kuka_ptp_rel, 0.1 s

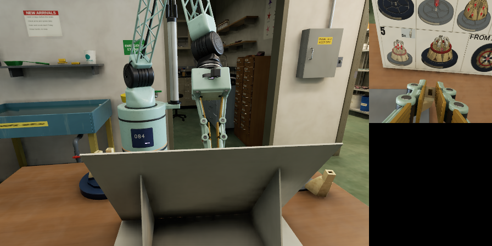R joints -29 31 128 72 -19 -38, 724 261 156, 54 -6 -84, -14 -99 -2, 18. Torso joints 155. Camera 1265 103 399, -95 12 -29, 13 99 -2

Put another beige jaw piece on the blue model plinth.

PTP_REL {A1 1.08, A2 -0.44, A3 0.95, A4 1.60, A5 -1.27, A6 1.51}
GRIP(8.6)
